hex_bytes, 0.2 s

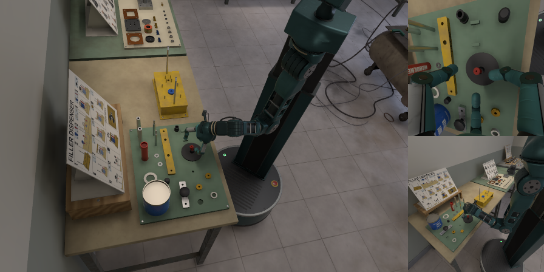R 108 1117 789, -32 94 12, 88 34 -32, 62, tips 0 -48 153, 30 17 142, -30 17 141. Base. Camera 1974, 11 80 59, 99 -13 0

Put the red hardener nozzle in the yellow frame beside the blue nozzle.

7FE7DD80B6F48067FAB7780086876A7C07D97FF8407D97FF800800800
